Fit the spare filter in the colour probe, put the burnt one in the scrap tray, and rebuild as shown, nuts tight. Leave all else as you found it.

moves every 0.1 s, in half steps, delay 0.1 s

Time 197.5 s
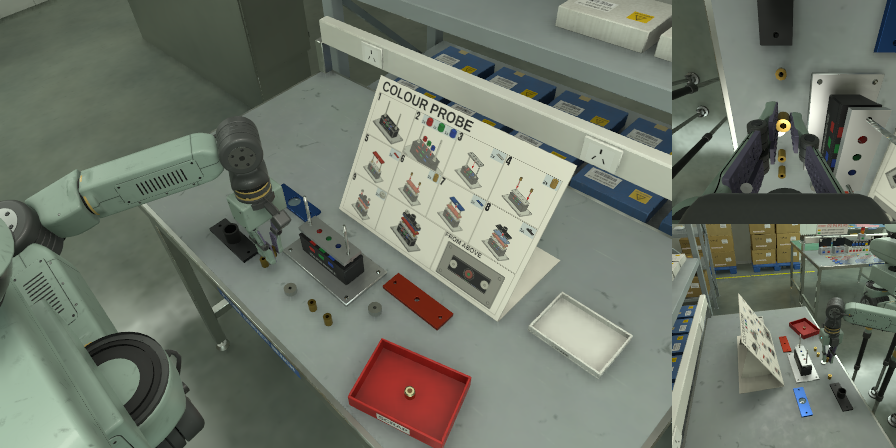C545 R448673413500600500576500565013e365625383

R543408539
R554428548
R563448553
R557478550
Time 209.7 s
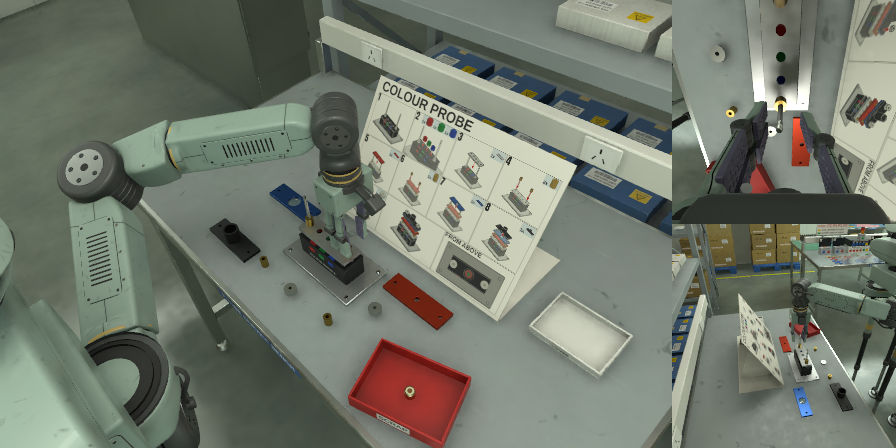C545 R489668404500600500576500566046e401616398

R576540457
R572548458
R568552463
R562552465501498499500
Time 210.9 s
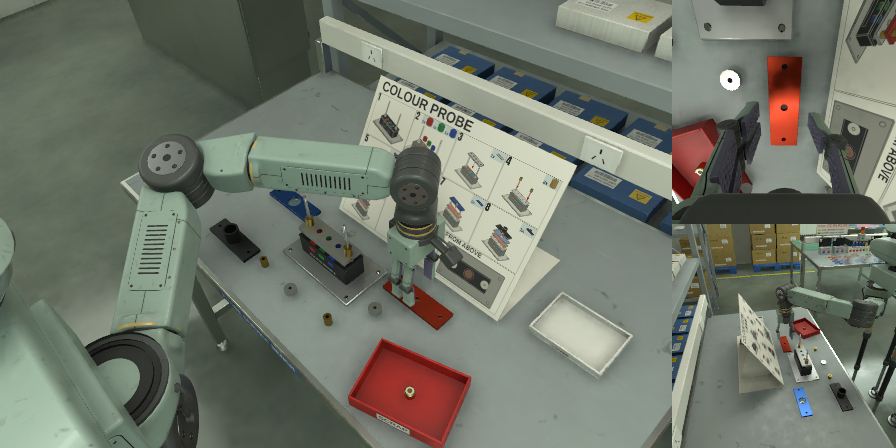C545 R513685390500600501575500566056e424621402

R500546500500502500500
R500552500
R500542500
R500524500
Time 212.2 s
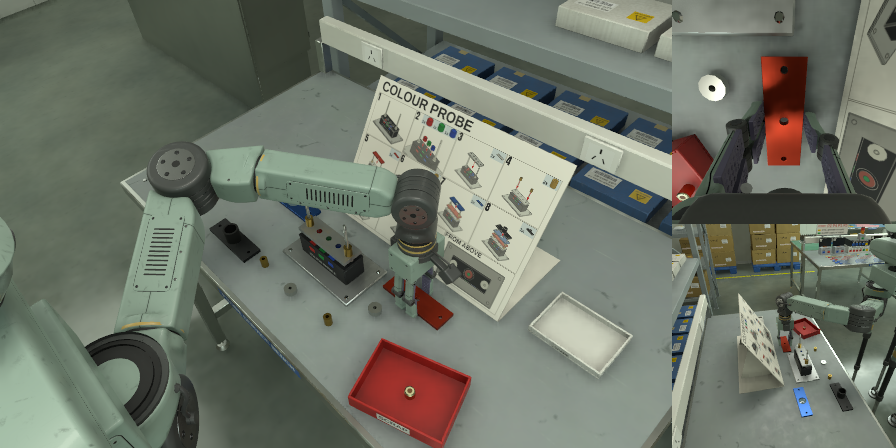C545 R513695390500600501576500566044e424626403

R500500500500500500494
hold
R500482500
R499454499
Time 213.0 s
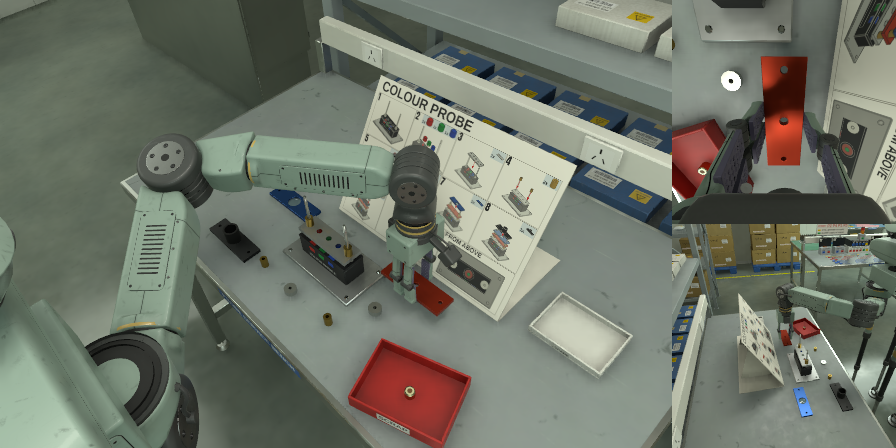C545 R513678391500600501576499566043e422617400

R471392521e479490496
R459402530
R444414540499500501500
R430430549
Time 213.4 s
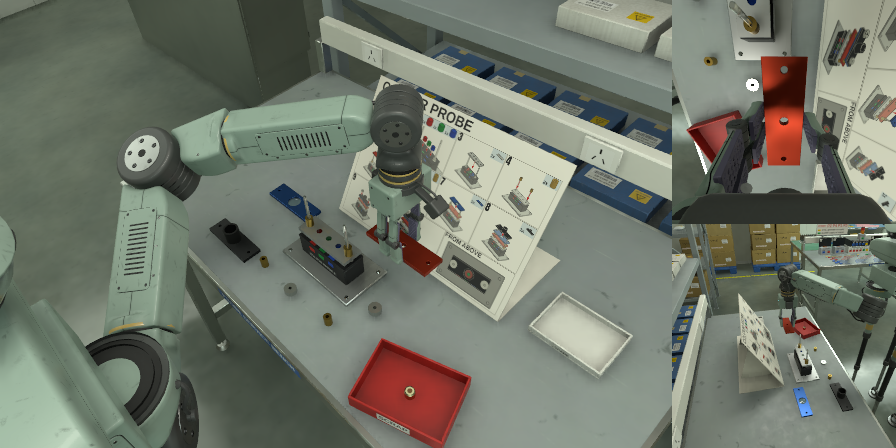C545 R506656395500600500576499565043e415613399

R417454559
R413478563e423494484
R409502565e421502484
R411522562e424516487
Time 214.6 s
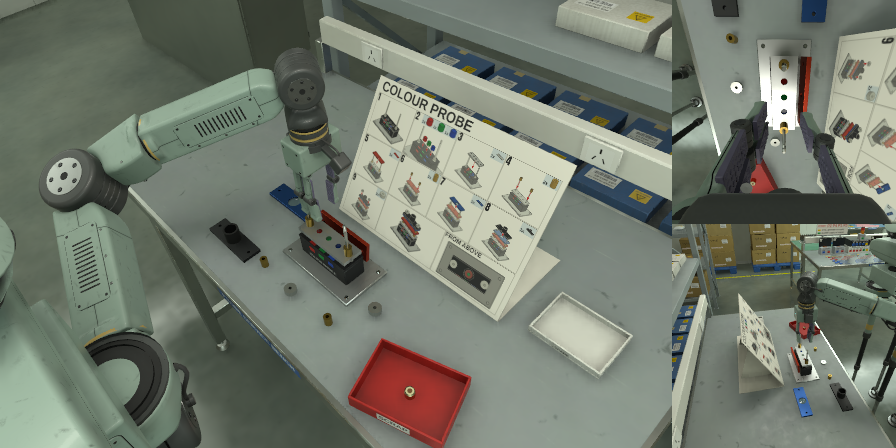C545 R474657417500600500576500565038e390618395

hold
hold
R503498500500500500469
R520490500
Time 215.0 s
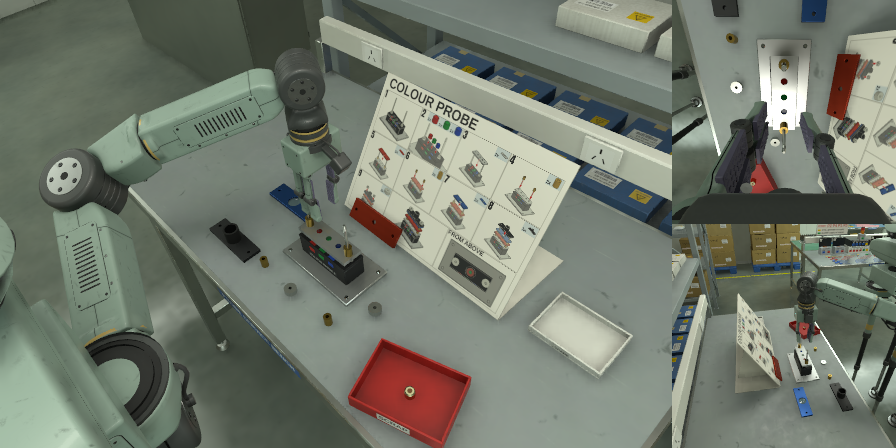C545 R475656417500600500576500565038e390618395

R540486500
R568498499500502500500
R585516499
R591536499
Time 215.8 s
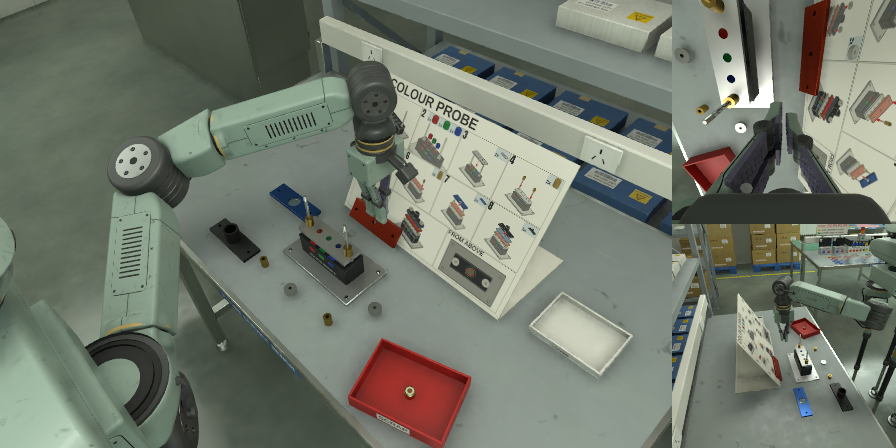C545 R501667417499600500577501564004e413620401

R538594501
R523598500
R511590500500502497500
R504572499
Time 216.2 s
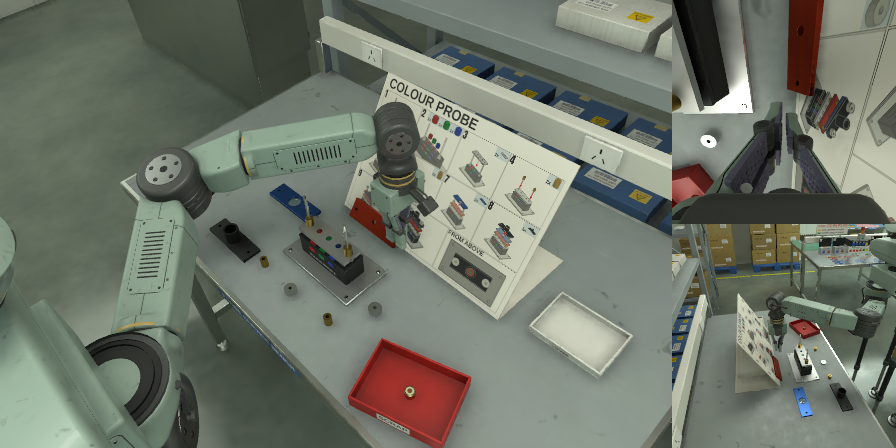C545 R509688417500600500577500563004e419631404

R501554499
R500530500
hold
hold
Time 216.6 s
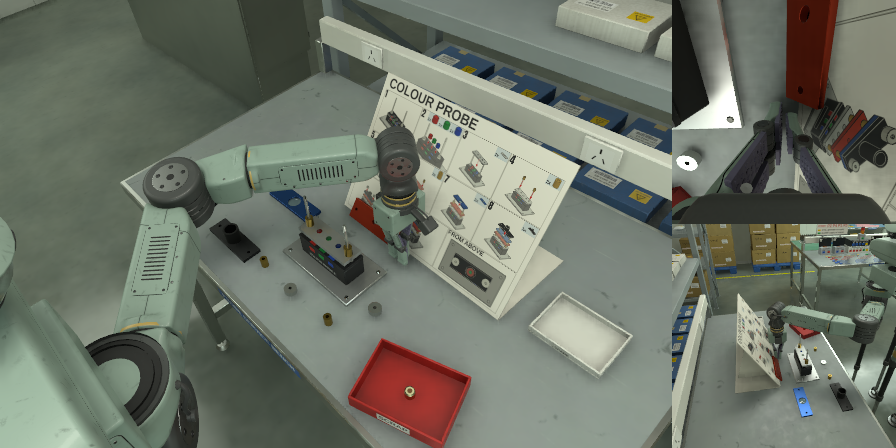C545 R509695417500600500578500563004e419635405

hold
R494500506
R489500511
R486500514
R489500514
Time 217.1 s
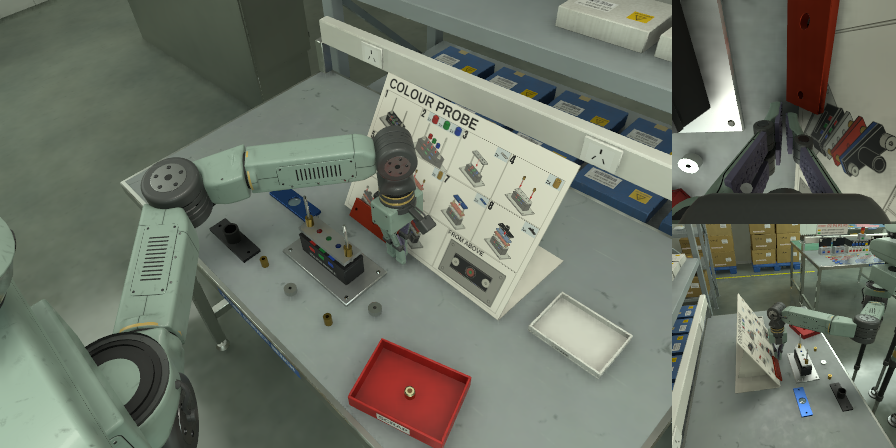C545 R507695419501600500578500563004e417635405

R489500514
R486500517501500501500
R483500520
R482500524
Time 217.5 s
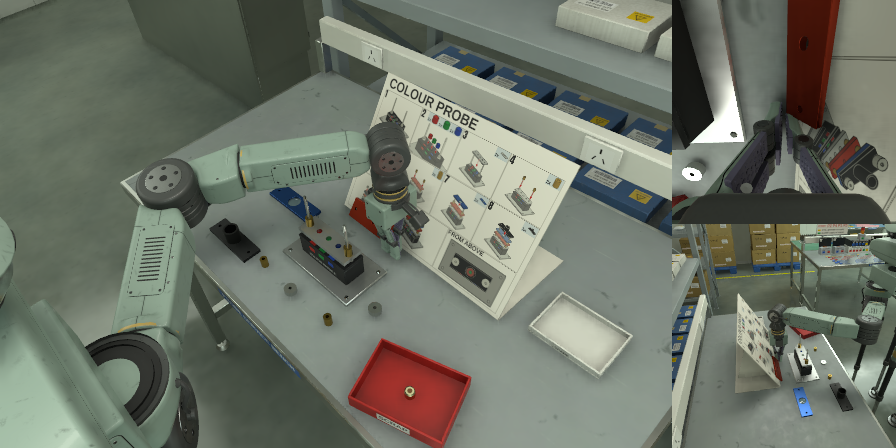C545 R505695422500600500578500563004e415635405

R479500527
R476500527
R475500529
R476500530
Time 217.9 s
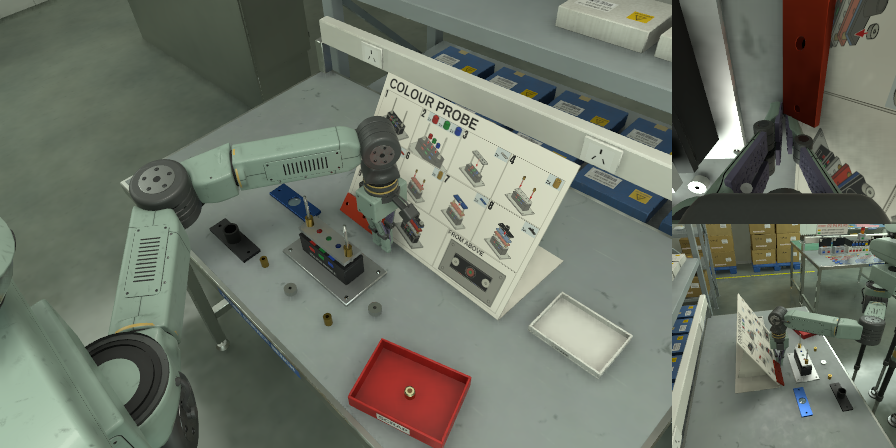C545 R500695427500600500578500563003e412635405

R475500531
R476500530
R478500529
R480500523
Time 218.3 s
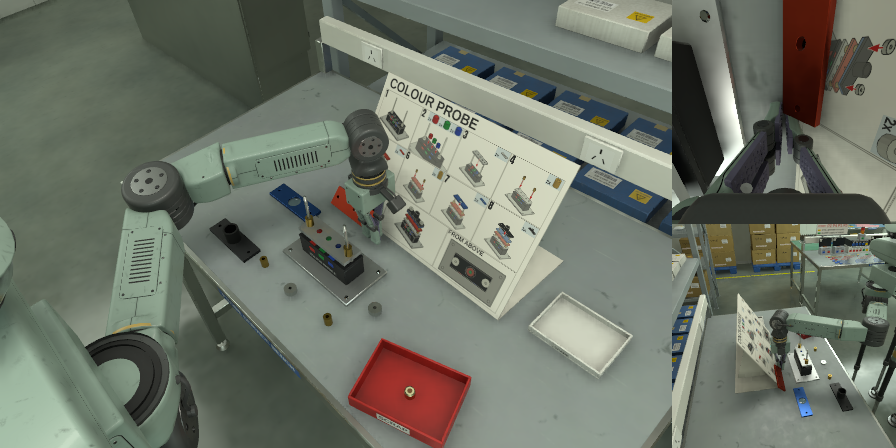C545 R495695434500600500578500563004e409635405

R486500517500500500497
R492500511500500500503
R497500506
hold
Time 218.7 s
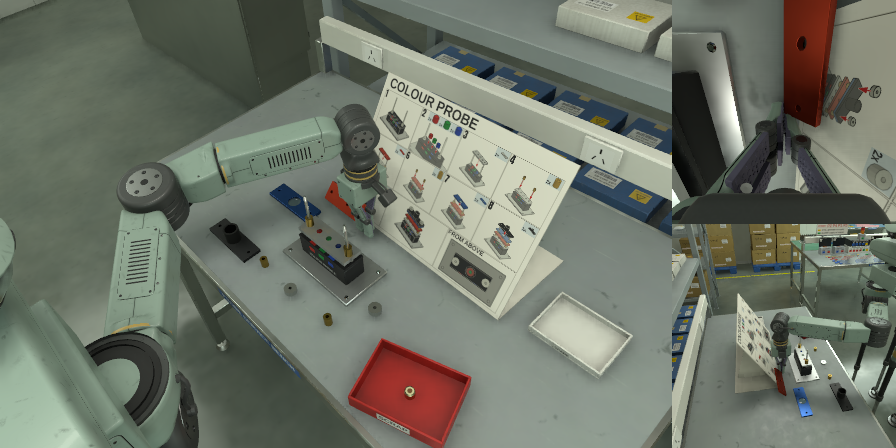C545 R493695437500600500578500563000e408635404

hold
R500500500
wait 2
R493500507
R486500517
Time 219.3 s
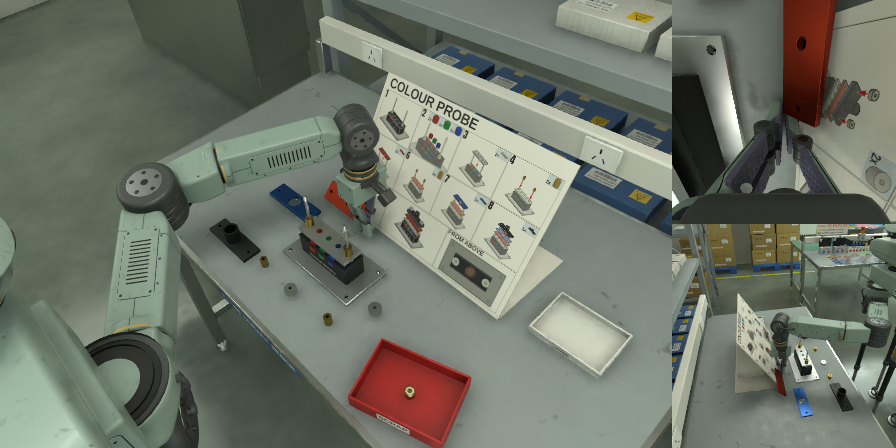C545 R492695437500600500578500563003e408635404

R478502526
R476502530
R473500533
R473500533
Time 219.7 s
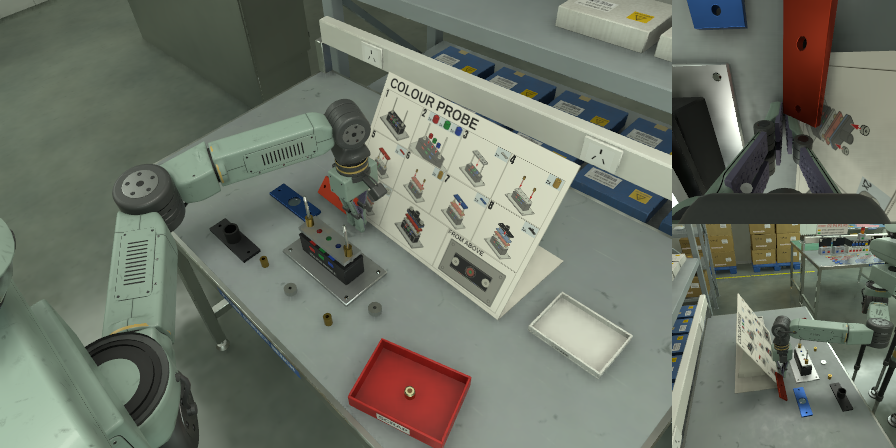C545 R487695443500600500578500563003e406636404

R472500534
R473500533
R473500533
R475500531
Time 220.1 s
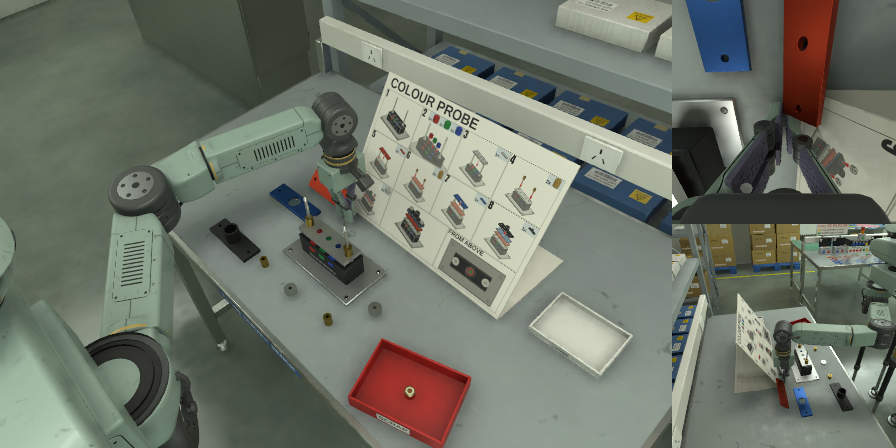C545 R482695450500600500578500563003e404636404

R476500530
R478500526
R479502524
R480500523
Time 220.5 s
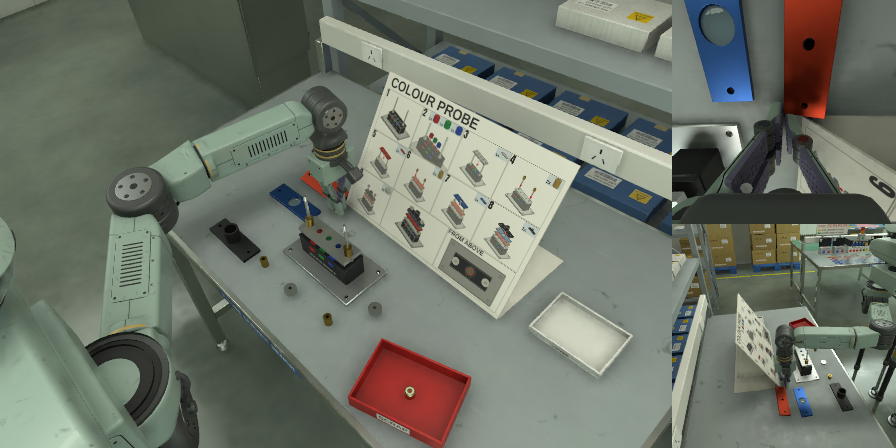C545 R477695456500600500578500563003e403637404

R483500520
R486500517
R490500513
R494500509
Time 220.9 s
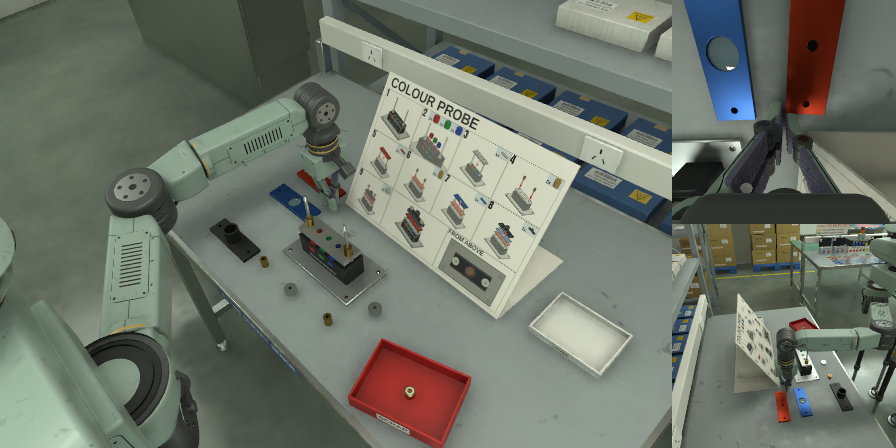C545 R474695459500600500578500563003e403637404

hold
hold
hold
R501494499
R501484499
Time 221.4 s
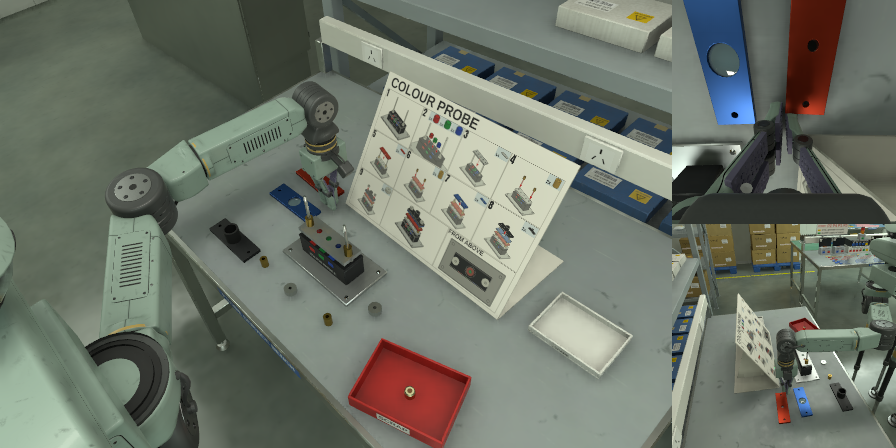C545 R474695460500600500578500563003e403637404

R499468510
R490456527500502500540
R478460557500504500540
R468470581500506500540
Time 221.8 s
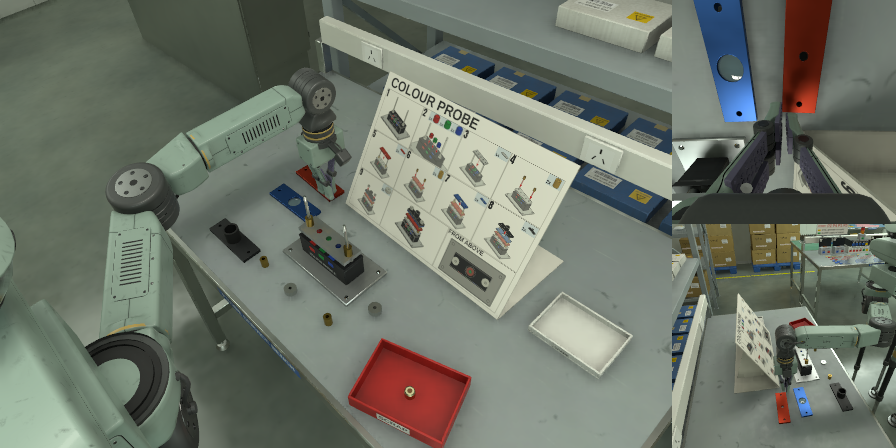C545 R472687465500600500579500562009e406634404

R470482579500504500540
R478490562500504500539
R488496535
hold
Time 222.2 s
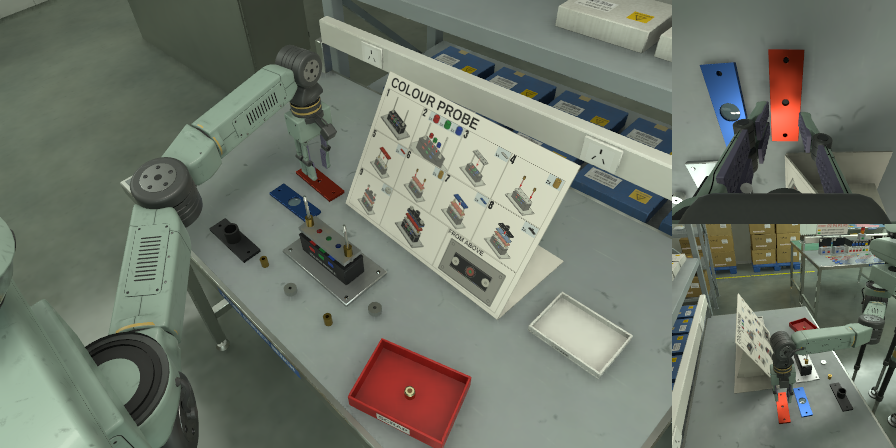C545 R467685478501600499580500560043e416634405

R499502501
R500500500501500501500
R500500500
hold
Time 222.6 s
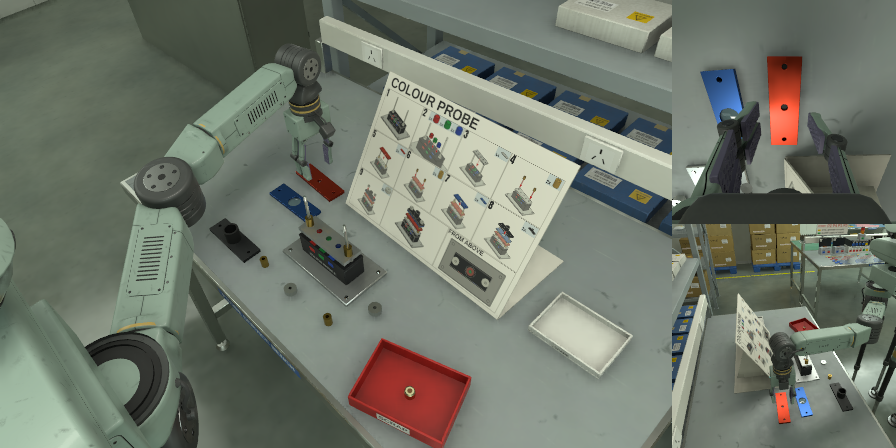C545 R467685479500600500580500560055e416634405

hold
R500526500
R500548500
R500556500
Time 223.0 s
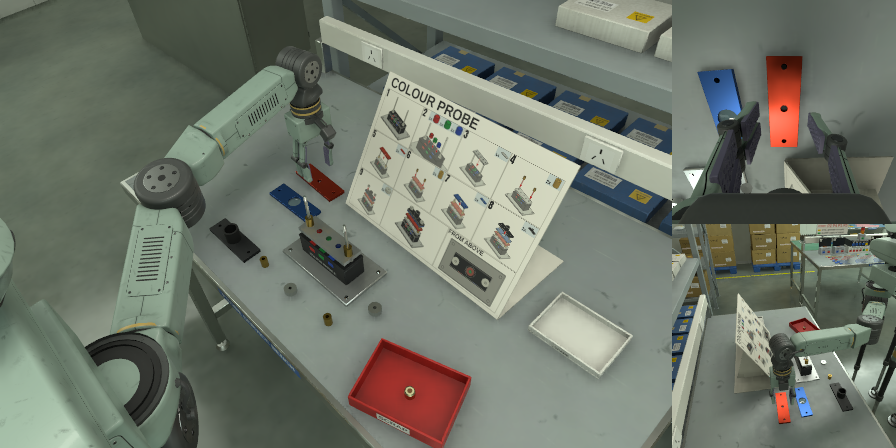C545 R467690479500600500580500560055e415636405

R500542500
R500522500
R500508500
hold
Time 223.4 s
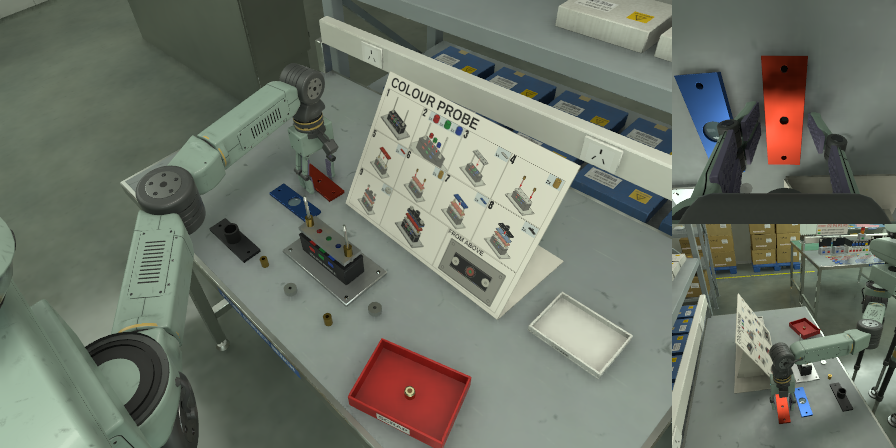C545 R467695479500600500580500560055e414639405

hold
R500500500500500500483
hold
hold
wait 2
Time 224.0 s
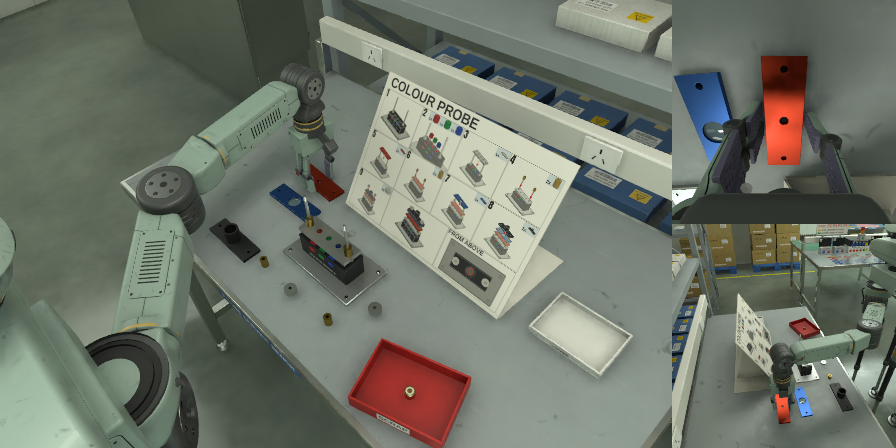C545 R467695479500600500580500560044e414639405

hold
R500500500500500500494
hold
R500482500
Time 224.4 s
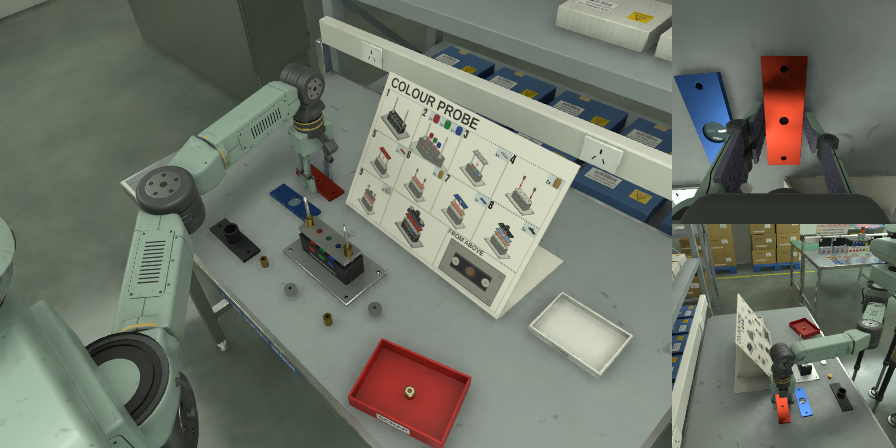C545 R467695479500600500580500560044e414639405

R500452500
R501420490
R504400473500498500500
R505398452500496500500
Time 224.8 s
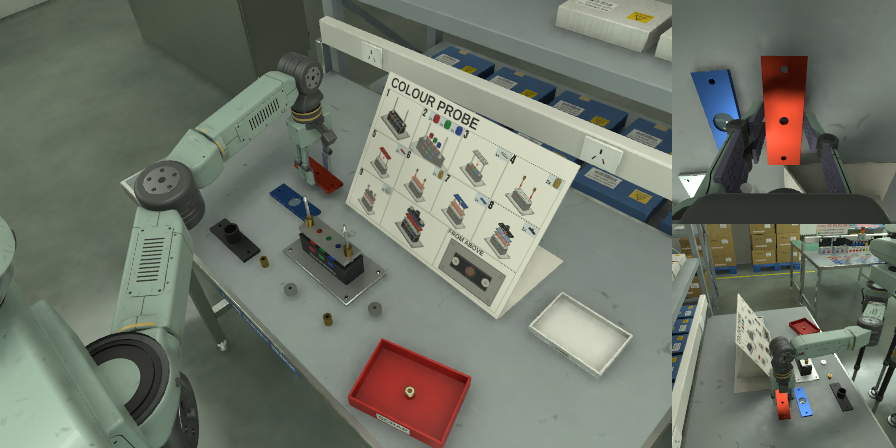C545 R467684477500600500580500560044e414632404

R508406432500496500500
R511422418
R512432405497496500500
R513440398497496500500
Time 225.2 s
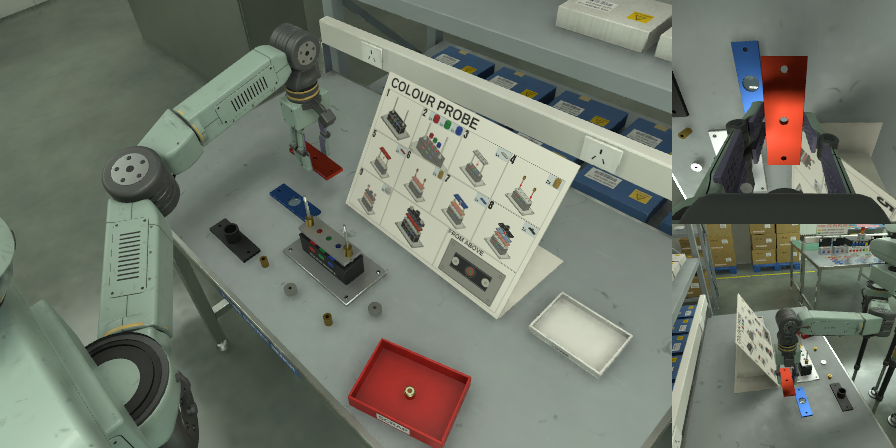C545 R469666463500600501579499562044e404622400

R513448395497496500500
R513456392
R514462388497496500500
R514472385
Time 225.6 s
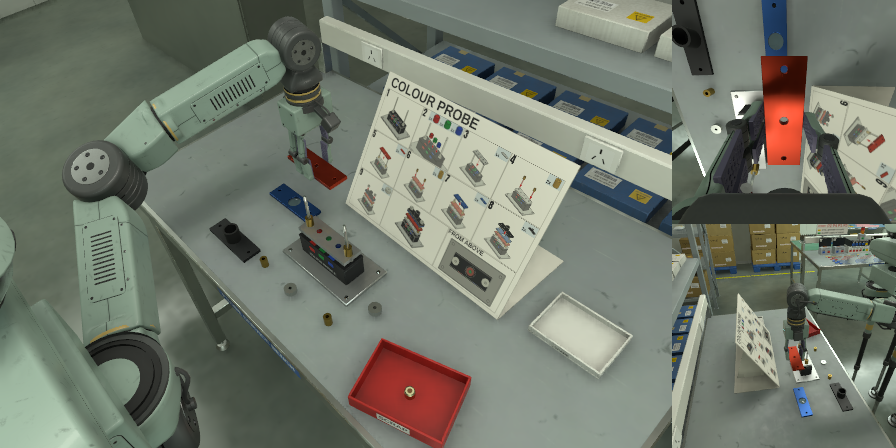C545 R471656441500600501577499564044e395615396

R514484388497496500500
R512502405
R509520433
R505524463
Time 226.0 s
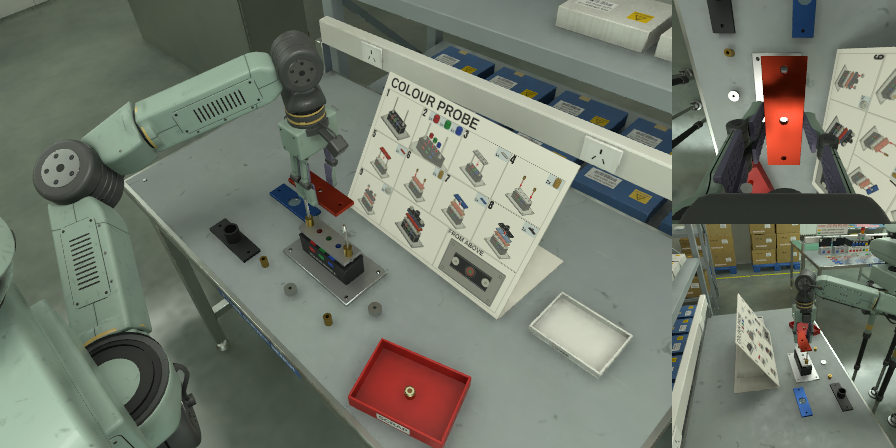C545 R474654420500600501576500565044e390612393

R503516486
hold
R500500500
hold
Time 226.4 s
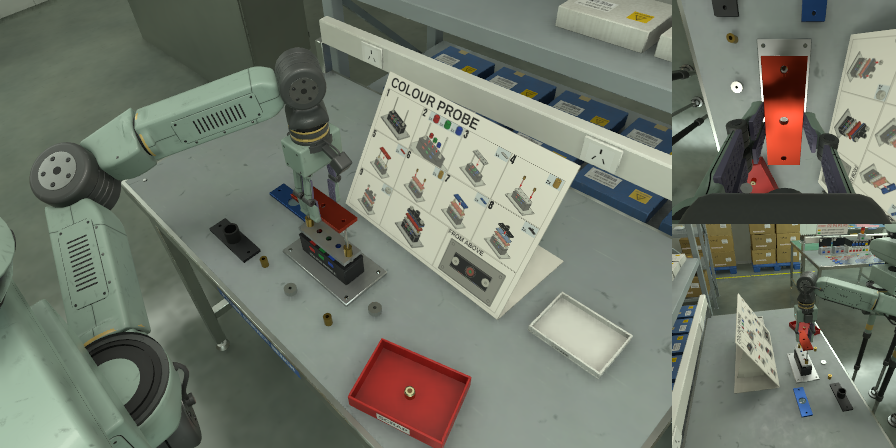C545 R474657417500600500576500565044e390613393

R500502500
R500506500
R500510500
R500512500
R500512500
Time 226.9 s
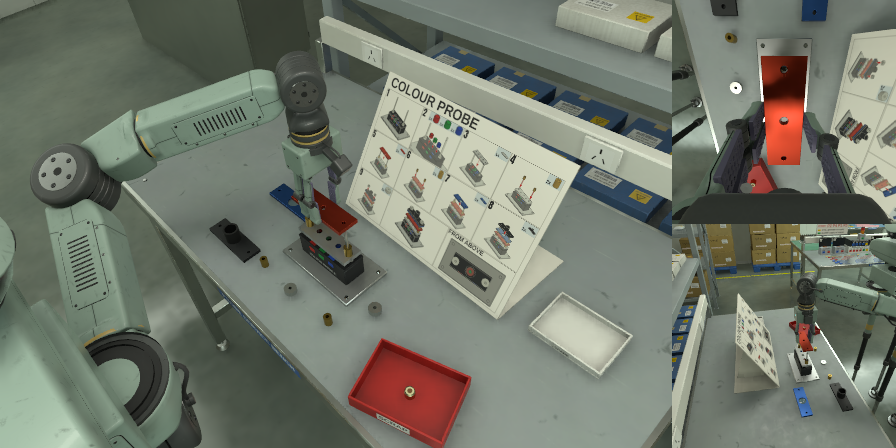C545 R475658417500600500576500565044e389614393

R500512500
R500510500
R500510500
R500510500
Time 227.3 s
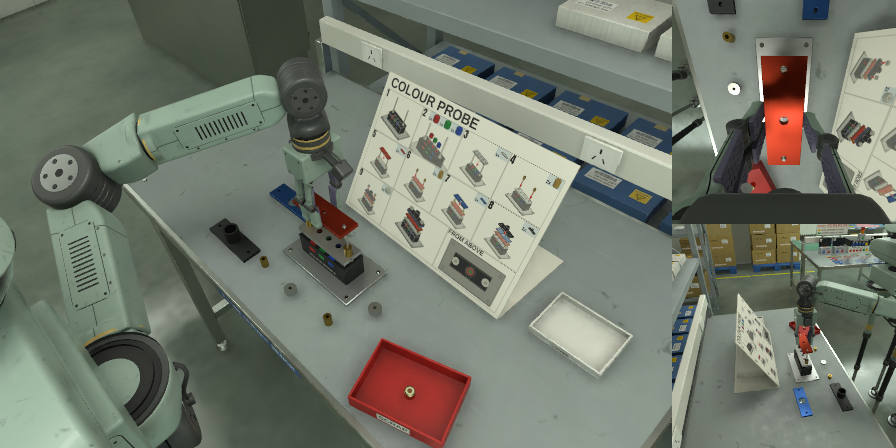C545 R475661417500600500576500565044e389615394

hold
hold
hold
R500522500
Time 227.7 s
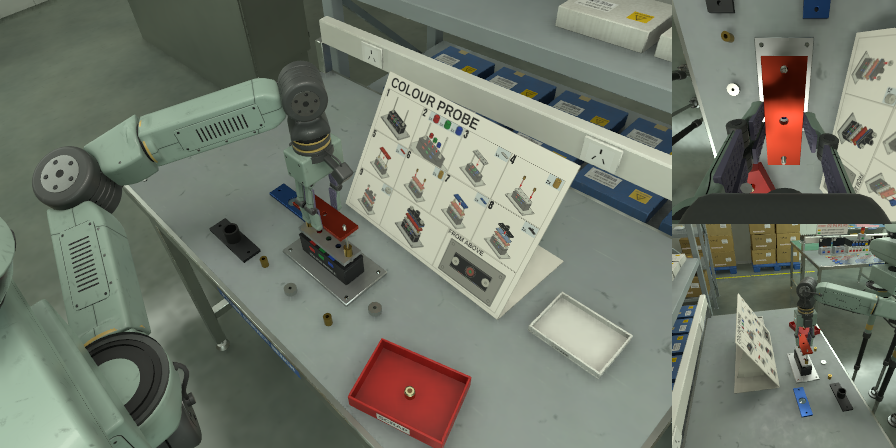C545 R475662417500600500576500565044e389616394

R500544500
R500552500
R500538500
R499522499
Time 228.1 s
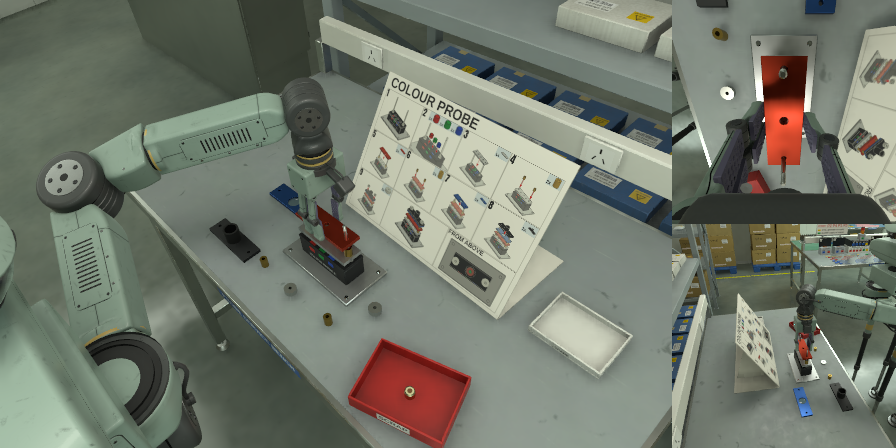C545 R475671417500600500576500565044e388620395

R499510499500500500512
R500502500
hold
hold
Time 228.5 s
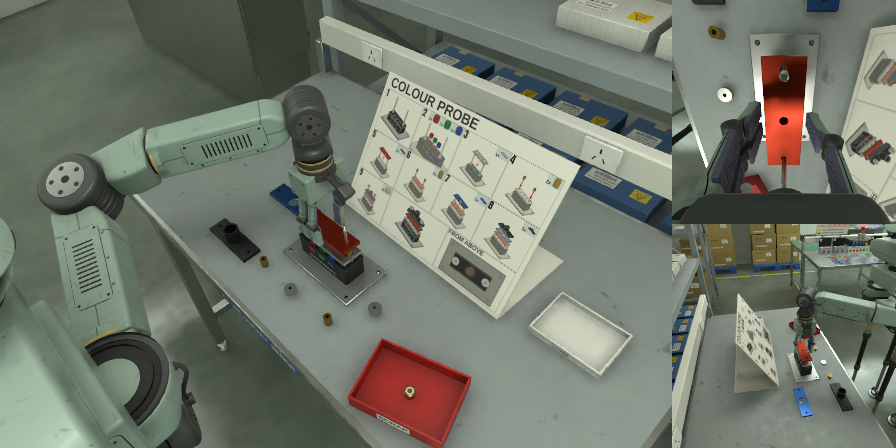C545 R475672417500600500576500565056e388620395

R500502500
hold
hold
hold
R500470500
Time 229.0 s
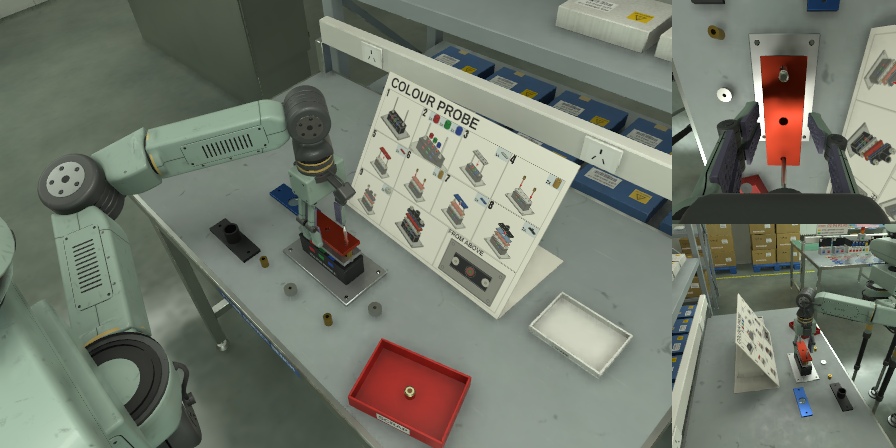C545 R475672417500600500576500565056e388620395

R494440500501500499472
R477418500
R455418503
R427440506
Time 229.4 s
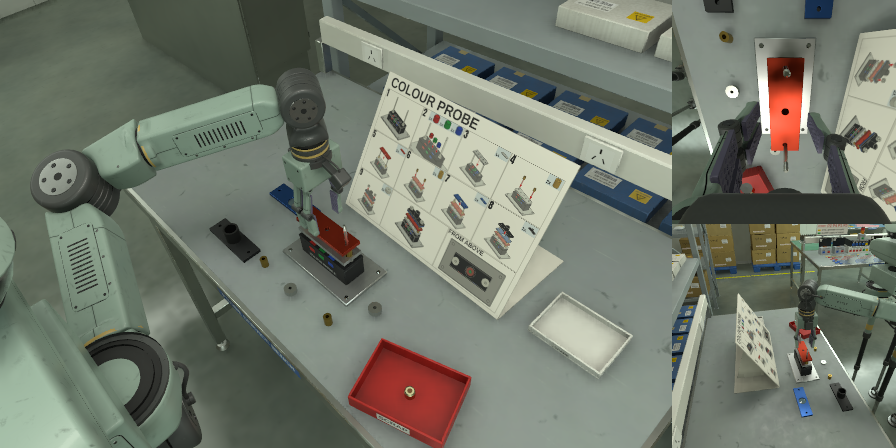C545 R472660417500600501576499565048e385615391

R407474507499500501500
R401514507
R407544507
R419570505
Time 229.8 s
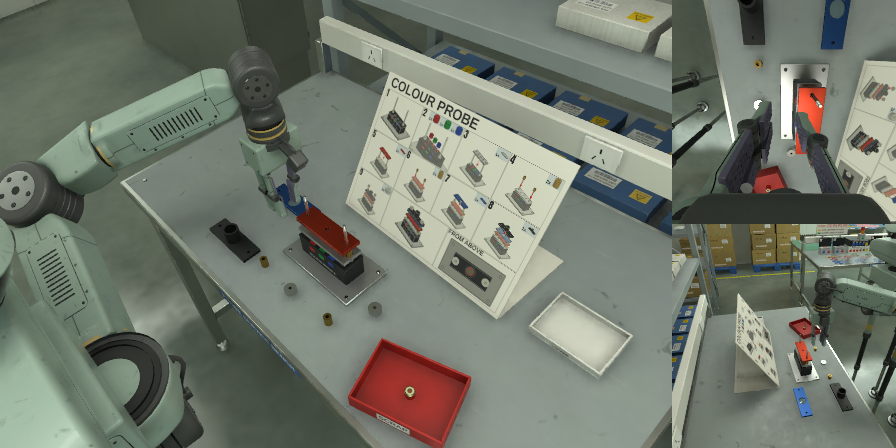C545 R453657419500600500576500565028e370618384

R438584503
R452594503
R469594503
R484578502
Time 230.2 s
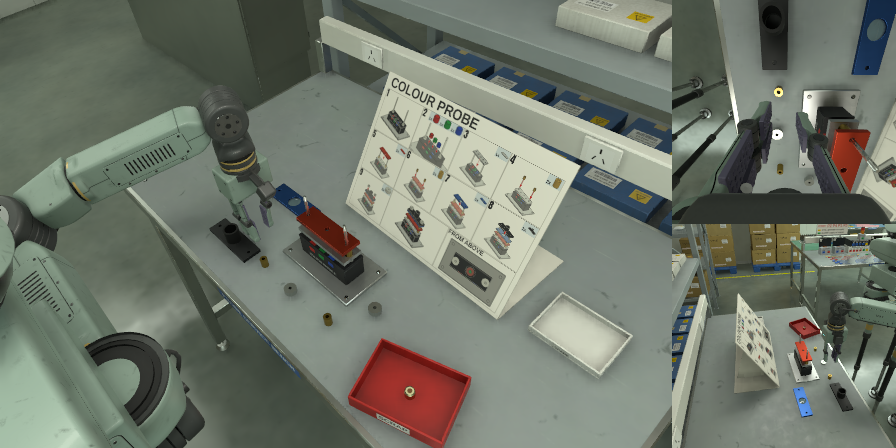C545 R441674420500600500576500565028e360629380

R493560499
R499532499
hold
hold
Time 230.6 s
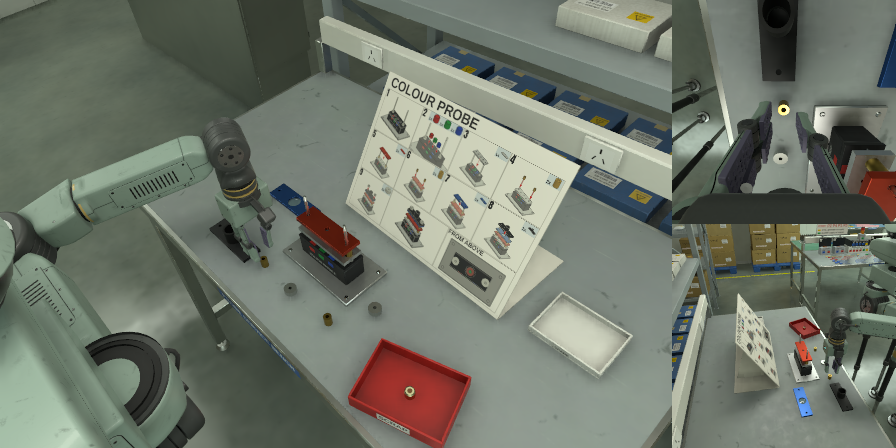C545 R439685420500600500576500565028e359633380

hold
R500524500
R500548500
R500554500
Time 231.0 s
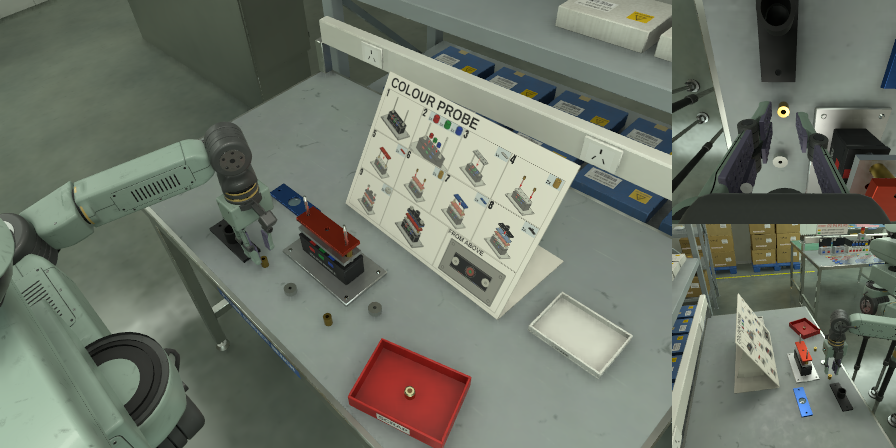C545 R439689419500600500576500565028e359635380

R500542500
R500522500
hold
hold
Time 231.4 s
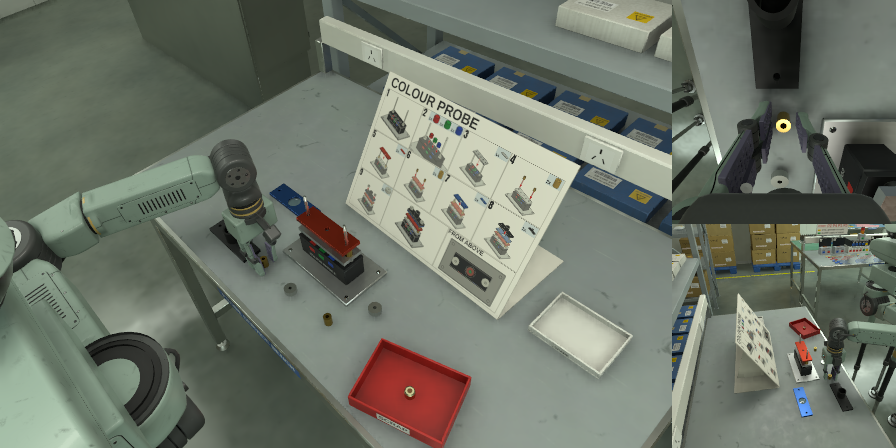C545 R439695420500600500576500565028e358638380

hold
R500500500500500500482
hold
hold
hold
